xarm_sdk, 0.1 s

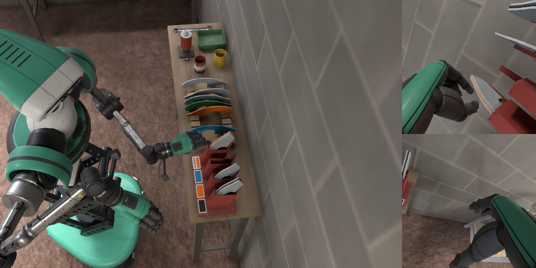R 368 -332 1249, 0 0 -100, 98 -21 0, 96, tips 15 -12 123, 21 106 124, 4 106 125, -13 107 122, -28 104 102. L 550 59 1009, 79 48 -38, -51 17 -85, 6, tips 15 -32 124, 16 -62 125, 6 -43 74, -10 -41 66, -22 -39 59. Base. Camera 524 -739 2384, 0 52 -85, 100 5 4
right.set_servo_cartesian([368.0, -331.7, 1248.5, 179.9, 0.0, 78.0])
right.set_gripper_position(850)
right.move_thumb(15.0, -12.0, 123.1)
right.move_index(21.1, 105.6, 124.2)
right.move_middle(3.9, 106.3, 125.3)
right.move_ring(-12.5, 106.7, 121.6)
right.move_little(-28.2, 104.4, 102.2)
left.set_servo_cartesian([549.5, 59.4, 1008.6, -114.0, 22.2, -68.2])
left.set_gripper_position(50)
left.move_thumb(15.3, -31.9, 124.3)
left.move_index(15.7, -61.7, 125.2)
left.move_middle(6.2, -43.3, 74.1)
left.move_ring(-10.2, -40.5, 66.2)
left.move_little(-21.7, -38.7, 59.2)
base.move(0.0, 0.0, 0.0)

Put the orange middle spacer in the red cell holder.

right.set_servo_cartesian([368.1, -331.5, 1248.6, 179.9, 0.0, 78.0])
left.set_servo_cartesian([547.5, 96.6, 1008.4, -118.6, 10.2, -60.4])
left.set_gripper_position(53)
left.move_thumb(15.2, -32.0, 124.3)
left.move_index(15.6, -61.7, 125.2)
left.move_middle(6.0, -44.1, 73.8)
left.move_ring(-10.3, -40.5, 65.4)
left.move_little(-21.4, -38.6, 59.1)
base.move(0.0, -0.1, 0.0)
